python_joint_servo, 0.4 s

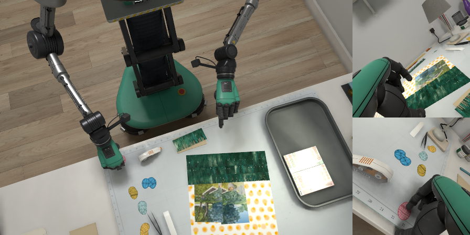R joints 8 31 -18 94 23 -55 15, 487 -257 21, -3 0 -100, 100 9 -3, 31, tips 17 4 124, 16 56 125, 6 43 75, -10 40 66, -22 39 60. L joints 10 48 -42 116 -17 -32 63, 488 127 142, 51 -18 -84, -80 26 -54, 38, tips 15 -11 124, 15 -83 125, 6 -44 74, -10 -41 66, -21 -39 59. Torso joints 328. Camera 738 -115 1048, -31 10 -94, 32 95 0
right.servo_j([0.136, 0.547, -0.310, 1.641, 0.406, -0.959, 0.259])
right.gripper.move(0.031)
right.move_thumb(0.017, 0.004, 0.124)
right.move_index(0.016, 0.056, 0.125)
right.move_middle(0.006, 0.043, 0.075)
right.move_ring(-0.010, 0.040, 0.066)
right.move_little(-0.022, 0.039, 0.060)
left.servo_j([0.173, 0.841, -0.727, 2.022, -0.300, -0.555, 1.104])
left.gripper.move(0.038)
left.move_thumb(0.015, -0.011, 0.124)
left.move_index(0.015, -0.083, 0.125)
left.move_middle(0.006, -0.044, 0.074)
left.move_ring(-0.010, -0.041, 0.066)
left.move_little(-0.021, -0.039, 0.059)
torso.move(0.328)

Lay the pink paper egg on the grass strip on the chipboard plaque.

right.servo_j([-0.095, 0.557, -0.237, 1.764, 0.269, -0.701, 0.330])
right.move_index(0.017, 0.056, 0.126)
right.move_ring(-0.010, 0.040, 0.065)
right.move_little(-0.021, 0.039, 0.060)
left.servo_j([0.176, 0.840, -0.729, 2.021, -0.298, -0.556, 1.102])
left.move_thumb(0.015, -0.011, 0.125)
